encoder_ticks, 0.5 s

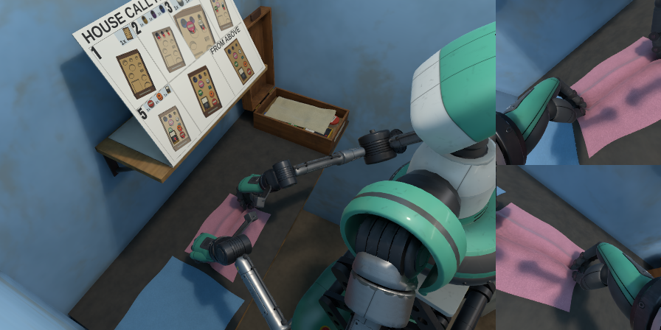R joints 48 0 -69 88 8 -81 61, 457 162 30, -2 6 -100, 98 20 -1, 0, tips 16 42 122, 24 54 125, 6 55 124, -10 43 56, -22 42 51. L joints -18 44 13 126 30 -65 31, 414 354 30, 1 -6 -100, -98 -20 0, 0, tips 14 -38 126, 23 -50 125, 5 -49 127, -10 -41 57, -22 -41 52. Torso joints 235. Base. Camera 33 573 912, 47 -46 -76, -72 -69 -3
2594,2042,1268,3050,2135,1126,2743,0,16,42,122,24,54,125,6,55,124,-10,43,56,-22,42,51,1844,2544,2200,3479,2395,1311,2395,0,14,-38,126,23,-50,125,5,-49,127,-10,-41,57,-22,-41,52,235,0,0,2048

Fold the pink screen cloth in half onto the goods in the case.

2608,2038,1285,3077,2148,1088,2731,0,17,53,118,22,47,122,6,51,121,-11,43,56,-22,42,51,1850,2559,2230,3509,2425,1268,2399,0,17,-61,117,21,-41,122,5,-38,120,-10,-42,56,-21,-42,51,235,0,0,2048
